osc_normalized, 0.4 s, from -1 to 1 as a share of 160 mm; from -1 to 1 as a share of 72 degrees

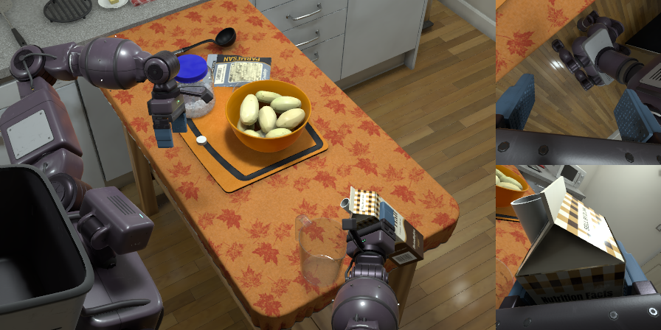R 752 -158 1139, 64 77 0, 57 -47 68, 69. L 470 288 1167, -15 -40 -91, -64 -66 39, 94. Camera 82 -826 2329, 32 59 -74, 86 -50 -3

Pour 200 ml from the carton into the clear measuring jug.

[0.021, -0.018, -0.182, -0.101, -0.114, -0.001, -0.25, 0.000, 0.000, 0.000, 0.000, 0.000, 0.000, -0.99]
